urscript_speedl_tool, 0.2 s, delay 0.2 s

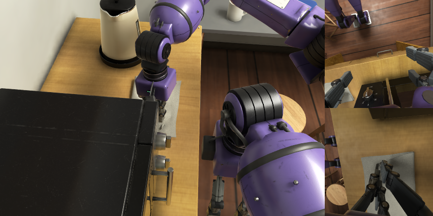R -1 708 559, 7 100 -7, -93 9 36, 0. L 137 590 284, 0 100 0, -10 0 -100, 128. Camera 756, 1 77 64, 100 -1 0

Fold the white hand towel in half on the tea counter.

speedl(in_tool([0.029, -0.022, -0.002, 0.00, 0.09, 0.10]), a=5) # right
rq_move(246) # right
speedl(in_tool([0.000, 0.000, 0.000, 0.00, 0.00, 0.00]), a=5) # left
rq_move(0) # left
